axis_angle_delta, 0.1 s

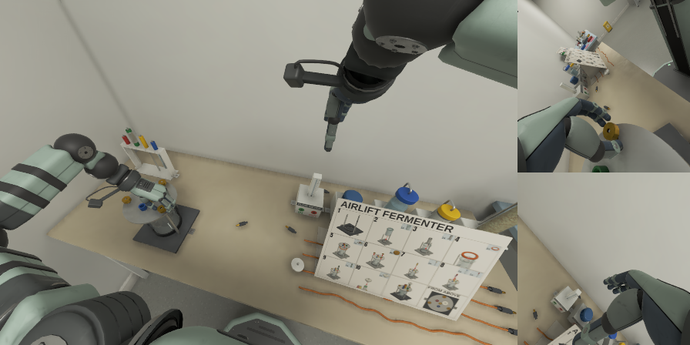R 457 -22 512, 0 0 -100, 100 0 0, 81, tips 13 -10 103, 18 89 104, 3 90 105, -11 90 102. L 357 414 199, 0 0 -100, -22 98 0, 34, tips 13 -16 104, 20 -62 105, 5 -62 105, -8 -34 54. Base. Camera 131 25 717, 66 19 -73, 28 -96 0

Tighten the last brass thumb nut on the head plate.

right position: 0.0 0.0 0.0
left position: -0.1 0.1 -0.1; rotation: 0.00 0.00 1.00 19.0; gripper: 3.4; thumb: 0.0 0.0 0.0; index: 0.0 0.0 0.0; middle: 0.0 -0.1 0.0; ring: 0.0 0.0 0.1
base: 0.0 0.0 0.0
